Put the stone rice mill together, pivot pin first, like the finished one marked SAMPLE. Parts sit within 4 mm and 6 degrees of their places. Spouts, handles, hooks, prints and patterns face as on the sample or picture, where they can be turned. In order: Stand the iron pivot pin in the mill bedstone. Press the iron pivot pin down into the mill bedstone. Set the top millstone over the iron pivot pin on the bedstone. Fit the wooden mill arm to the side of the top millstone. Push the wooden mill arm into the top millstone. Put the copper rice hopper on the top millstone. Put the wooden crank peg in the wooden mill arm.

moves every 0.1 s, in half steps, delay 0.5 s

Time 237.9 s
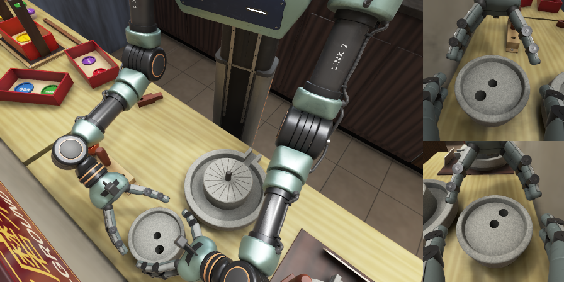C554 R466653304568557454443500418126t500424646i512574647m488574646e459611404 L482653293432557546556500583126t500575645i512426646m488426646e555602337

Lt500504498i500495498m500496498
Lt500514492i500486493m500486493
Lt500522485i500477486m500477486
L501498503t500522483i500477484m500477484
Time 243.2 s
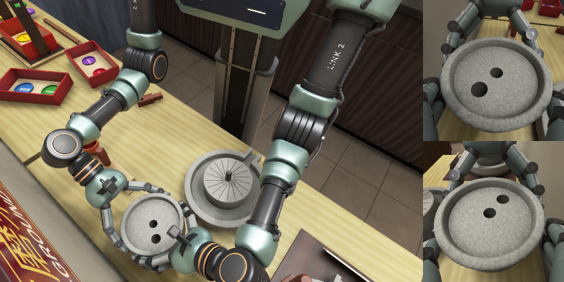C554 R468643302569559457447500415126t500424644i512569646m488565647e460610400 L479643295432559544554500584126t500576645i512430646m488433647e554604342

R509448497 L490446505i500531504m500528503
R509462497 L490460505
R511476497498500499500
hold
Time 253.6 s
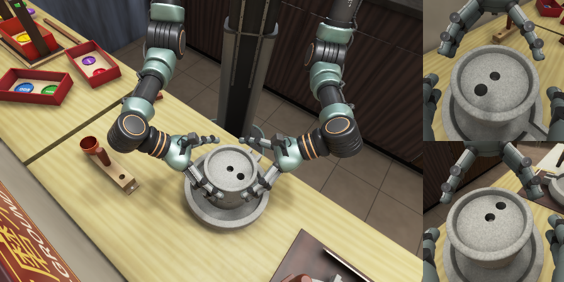C554 R510637335582557500500499400126t500416640i512582642m488581643e474601414 L529637335419559500500501600126t500583641i512418642m488418642e589609414

hold
hold
L499498502
R501498503
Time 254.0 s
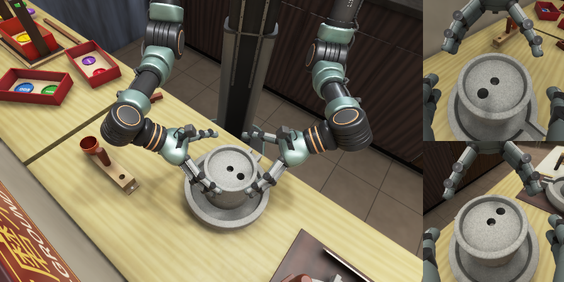C554 R509632335582557500500500400126t500416640i512582642m488582642e473601414 L530632335419559500500501600126t500583641i512418642m488418642e590609413

R503498503
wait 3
R491500508500498500500t500509505i500492504m500492504
R479504514499496502500t500512505i500488504m500488504
R463512526498494506500t500511504i500489504m500489504
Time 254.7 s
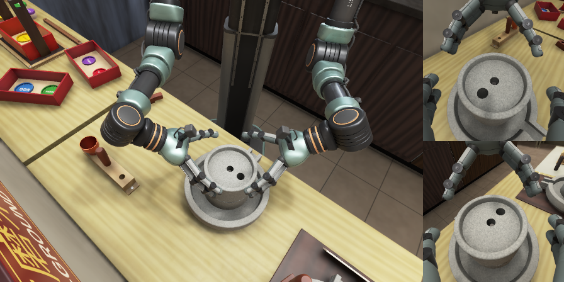C554 R509632335583556500500500400126t500416640i512582642m488582642e473601414 L530632335419559500500500600126t500583641i512418642m488418642e590609413

R446520538498492508500t500508502i500490502m500491502
R432526550497492510500t500503501i500486501m500486501
R425528558497490510500t500502500i500487500
R423528566499488510500t500506500i500489500m500489500
R424528569499488510500t500510500i500489500m500489500
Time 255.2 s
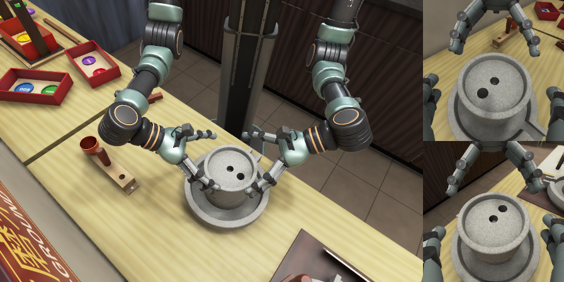C554 R506632336582557501502499400126t500425645i512573645m488573645e472601414 L530632335419559500500500600126t500583641i512418642m488418642e590609413

R427528572498488512500t500510500i500488500m500489500
R428528576496486511500t500509499i500488500m500489500
R432526577496486511500t500508499i500488500m500489500
R433526582496488511500t500509500i500490500m500488500
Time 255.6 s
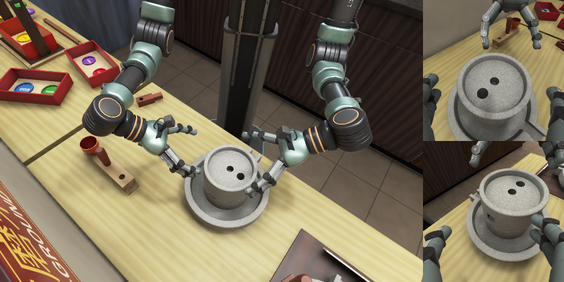C554 R494637345578562504507498400113t500430646i512560647m488560647e464603421 L530632335419559500500501600126t500583641i512418642m488418642e590609413

R438524583498488512500t500509500i500495500m500495500
R440526586498488512500t500510500i500496500m500495500
R442524587498488512500t500510500
R443524589496488511500t500510500
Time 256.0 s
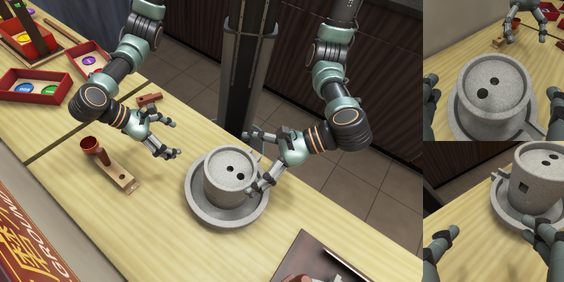C554 R477644361572569511517497402085t500443646i512545647m488546647e455605431 L530632335419559500500500600126t500583641i512418642m488418642e590609413

R445522590496486511500i500493499m500492499
R446524592498486512500t500502500i500499500m500499500
R449522591498488512500t500501500i500501500m500501500
R452520592497488510500
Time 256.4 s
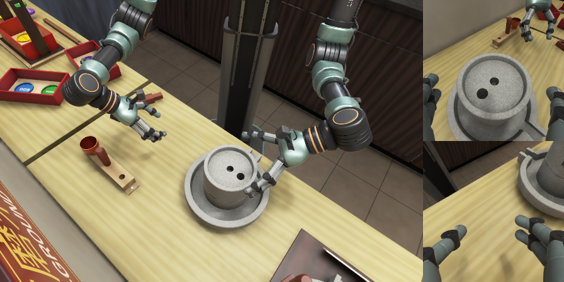C554 R464650378565575515526497403066t500454646i512538647m488538647e445605446 L529632335419559500500500600126t500583641i512418642m488418642e590609413

R452520594497488510500
R454520593498488512500
R459518584499490510500
R467514571498492508500
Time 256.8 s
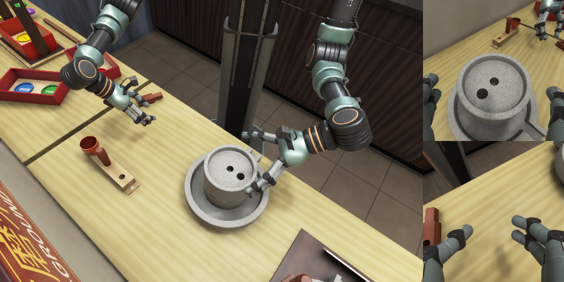C554 R453655397557580519534498406055t500462646i512534646m488534647e434600462 L529632336419559500500501600126t500583641i512418642m488418642e590609413

R478508552498494506500
R487504534499496504500
R495500515499498502500
hold
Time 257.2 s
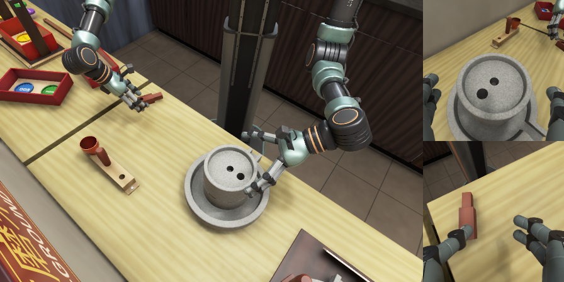C554 R443660416549585522542499409057t500462646i512536646m488536647e423588477 L529632336419559500500501600126t500583641i512418642m488418642e590609413

hold
hold
R505506504t500505500i500495500m500495500
R509514505
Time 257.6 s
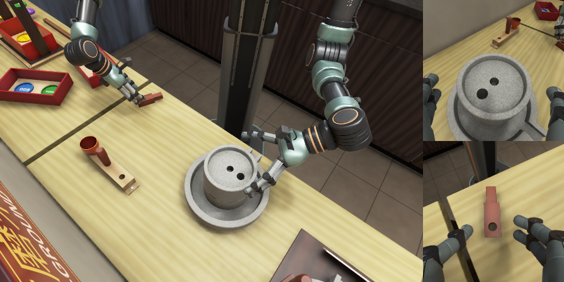C554 R438662424545586523546500411057t500462646i512536646m488536647e417577483 L529632336419559500500501600126t500583641i512418642m488418642e590609413

R515526507499500502500t500505500i500495500m500495500
R517532507t500505500i500495500m500495500
R518534510t500506500i500495500m500495500
R514530509t500506500i500495500m500495500
R511522505t500506500i500495500m500495500
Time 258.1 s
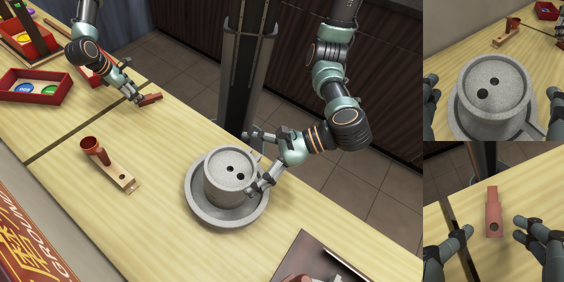C554 R438663425545586523546500411053t500464646i512534647m488534647e417577483 L529632335419559500500501600126t500583641i512418642m488418642e590609413

R507514504t500506500i500495500m500495500
Rt500506500i500495500m500495500
Rt500506500i500495500m500495500
Rt500506500i500495500m500495500
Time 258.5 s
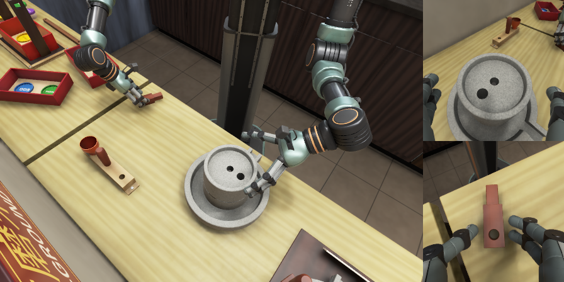C554 R441670427545587523546500411041t500471646i512528647m488528647e423584485 L529632335419559500500501600126t500583641i512418642m488418642e590609413

Rt500507498i500496499m500495499
Rt500519492i500486495m500486495
R501494503t500530484i500477490m500477490
R502488501t500532482i500474489m500474489
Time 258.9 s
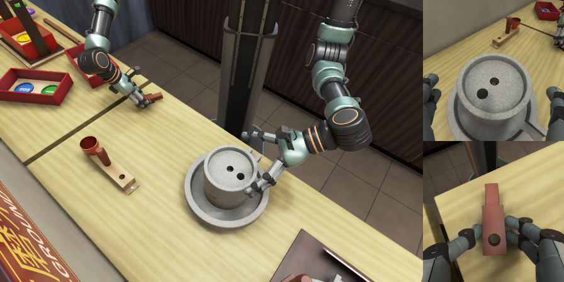C554 R442672427544587523546500411028t500477646i512523647m488523647e426587485 L529632335419559500500501600126t500583641i512418642m488418642e590609413

R503478499t500530484i500475490
R504472495502502501500t500524489i500479493m500479493
R507466485502508501500t500523490i500480493m500480493
R510464474500514500500
R514466456500522500500
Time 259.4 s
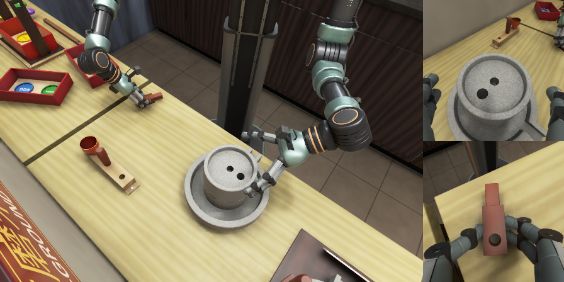C554 R442672427544587523546500411024t500480645i512522646m488522647e426586485 L529632335419559500500501600126t500583641i512418642m488418642e590609413

R518470441500530500500t500526487i500477491m500477491
R523474427500536500500t500529485i500475490m500475490
R526476424498538499500t500532483i500473488m500473488
R526476422498540499500t500527487i500477491m500477491
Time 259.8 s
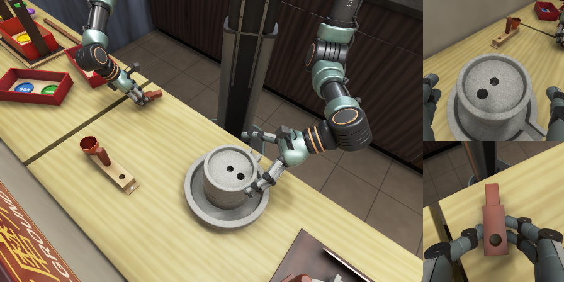C554 R443667426545587522544501410024t500481645i512522647m488522647e423583485 L529632335419559500500501600126t500583641i512418642m488418642e590609413

R526476424500540500500t500523490i500480493m500480493
R524478424500538500500
R524478422497538501500
R524476424497538501500
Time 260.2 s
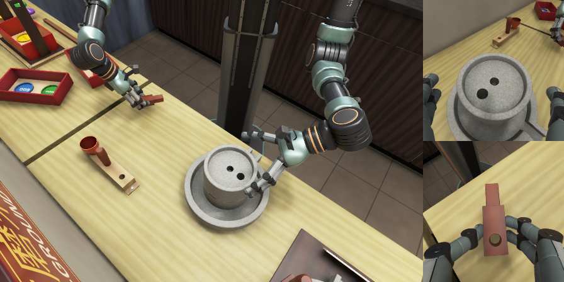C554 R445662416547587515529501404024t500481645i512522647m488522647e422584481 L529632335419559500500501600126t500583641i512418642m488418642e590609413

R526476424500538500500
R523478432500534500500
R520482443500530500500
R514486460497522501500
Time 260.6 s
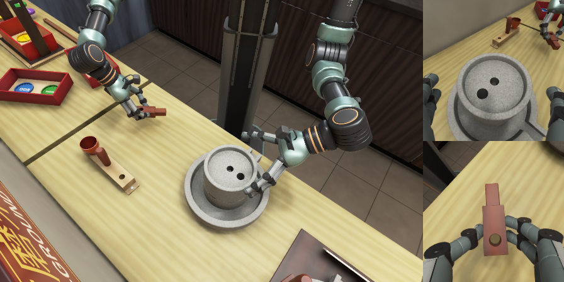C554 R451657397550587500498501400024t500481645i512522647m488522647e426591476 L529632335419559500500501600126t500583641i512418642m488418642e590609413

R510490476497514501500
hold
hold
R502498501
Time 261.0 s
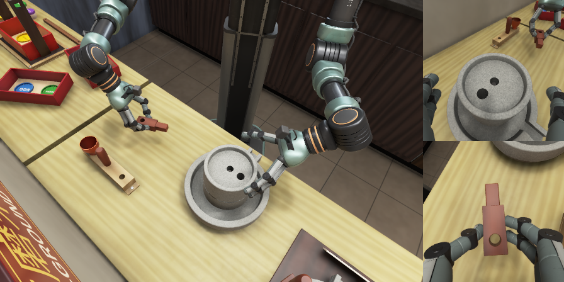C554 R455653383548587488475501403024t500481645i512522647m488522647e432598469 L529632335419559500500501600126t500583641i512418642m488418642e590609413

R502498501
B500501500
B498509500
B494523500
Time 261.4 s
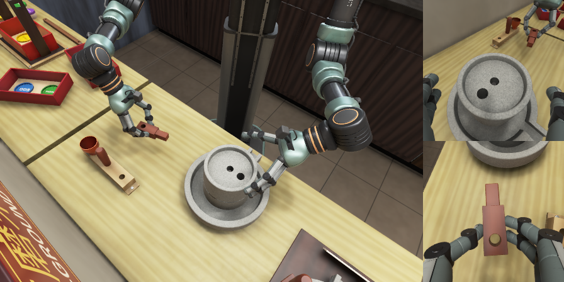C554 R457651375546587481462500408024t500481645i512522647m488522647e436600466 L529632335419559500500501600126t500583641i512418642m488418642e590609413

B489539499
B487550499
B487552499
B489545500
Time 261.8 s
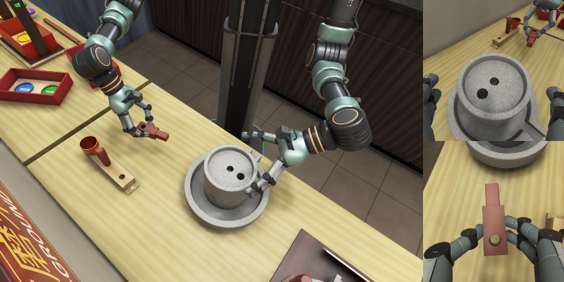C554 R457651375546587481462500408024t500481645i512522647m488522647e436600466 L529632335419559500500501600126t500583641i512418642m488418642e590609413

B491532500
R485504500501500498500 B496515500
hold
hold
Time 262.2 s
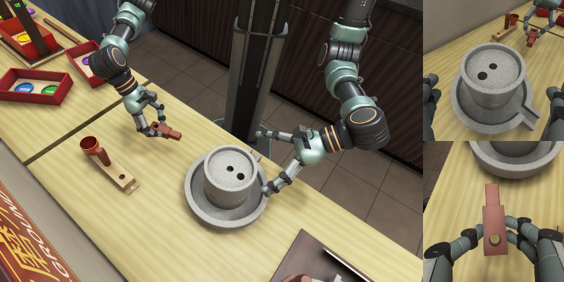C554 R470651377546587481462500408024t500481645i512522647m488522647e450600468 L542632337419559500501501600126t500583641i512418642m488418642e604609415

hold
hold
hold
hold
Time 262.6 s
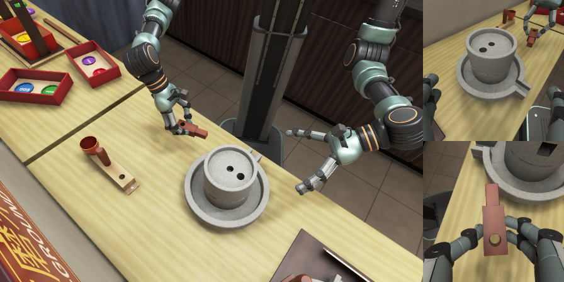C554 R487651378545587481462499408024t500481645i512522647m488522647e465600469 L560632338419558500500500600126t500583641i512418642m488418642e618609416

hold
hold
hold
hold
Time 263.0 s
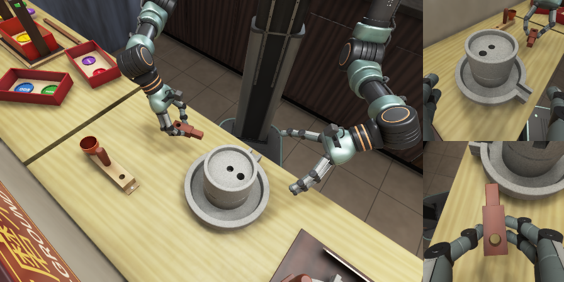C554 R484651378546587481462500408024t500481645i512522647m488522647e464600469 L556632338419559500501501600126t500583641i512418642m488418642e617609416

R505496497500502500500
R507494490500506500500
R509490478498514499500
R511488466498520499500
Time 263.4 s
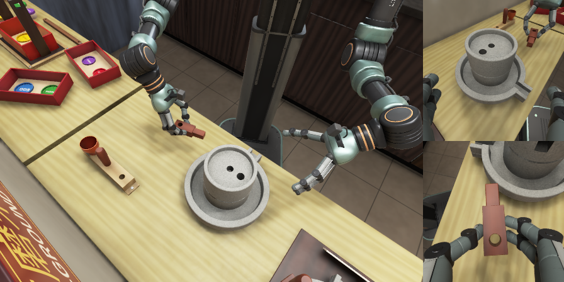C554 R485651378546587481462500408024t500481645i512522647m488522647e464600469 L557632338419559500500501600126t500583641i512418642m488418642e618609416

R516484455498524499500
R518484449496526499500
R519484452496526501500
R514486460497522501500
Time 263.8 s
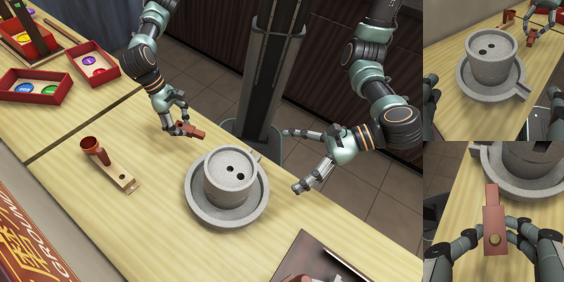C554 R485651377545587480460500408024t500481645i512522647m488522647e465601468 L557632338419559500501501600126t500583641i512418642m488418642e618609416

R511488472498516499500
R507492483498510499500
R504496493
R503496499
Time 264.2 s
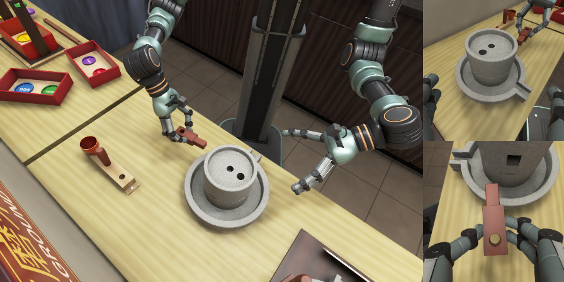C554 R487649369543586473448499415024t500481645i512522647m488522647e470604463 L557632338419559500501501600126t500583641i512418642m488418642e618609416

hold
hold
R502498501
R505498497
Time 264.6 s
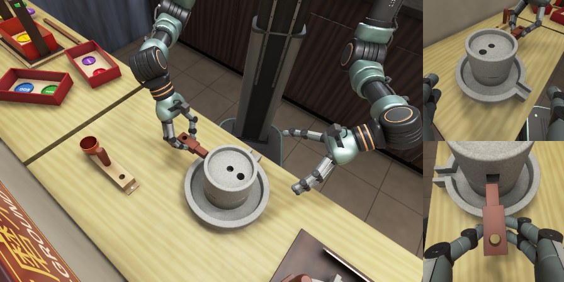C554 R490647361538586466436498423024t500481645i512522647m488522647e474606460 L557632338419559500501501600126t500583641i512418642m488418642e618609416

R510498495
R513498493500502500500
R516496490
R518496489
R519496487
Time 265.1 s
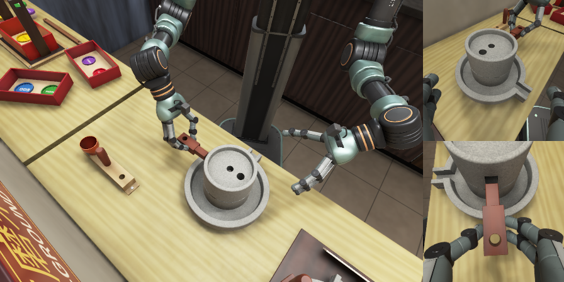C554 R490646361538586465436498423024t500481645i512522647m488522647e475607459 L557632338419559500501501600126t500583641i512418642m488418642e618609416

R519498487
R519496487t500525488i500477491m500477491
R521496488t500528486i500475489m500475490
R519496487t500531484i500472488m500473488
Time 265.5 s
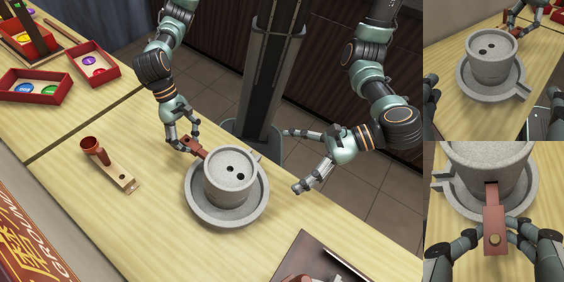C554 R492646359538586465435498424024t500481645i512522647m488522647e478608458 L557632338419559500501501600126t500583641i512418642m488418642e618609416

Rt500532482i500474489m500474489
hold
hold
R510496495t500525488i500480493m500480493
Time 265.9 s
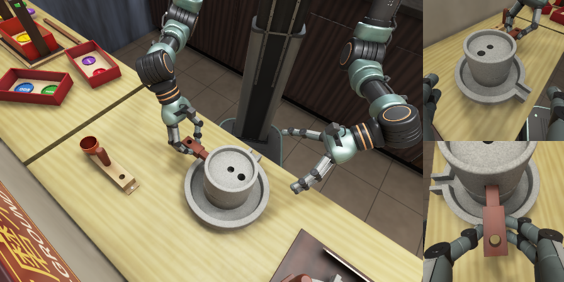C554 R493647358537586466435498424024t500481645i512522646m488521647e481609455 L556632339419559500501501600126t500583641i512418642m488418642e617609416

R507496498t500509497i500493498m500493498
R504496501t500499500i500501500m500501500
R501496503t500498500i500502500m500502500
R496496505t500497500i500503500m500503500
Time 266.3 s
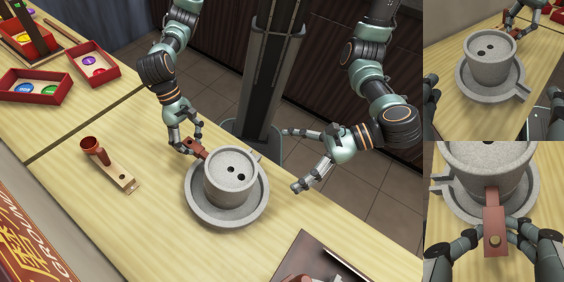C554 R494647357537586466435498424023t500481645i512521646m488521646e482609455 L557632338419559500501501600126t500583641i512418642m488418642e618609415

R490498513t500497500i500503500m500503500
R478498523t500491500i500507500m500507500
R468498530i500505500
R463498530i500503500m500503500
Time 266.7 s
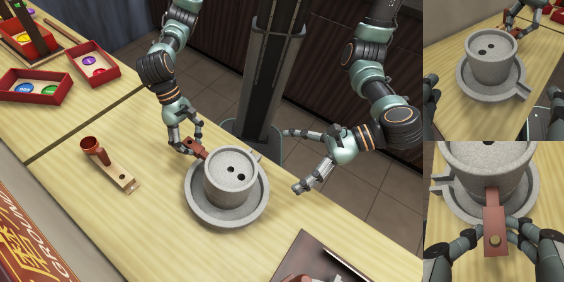C554 R494647357538586466435498424026t500480645i512523646m488523647e481609455 L557632338419559500500501600126t500583641i512418642m488418642e618609415

R465498531
R473500532
R485504533
R504508533
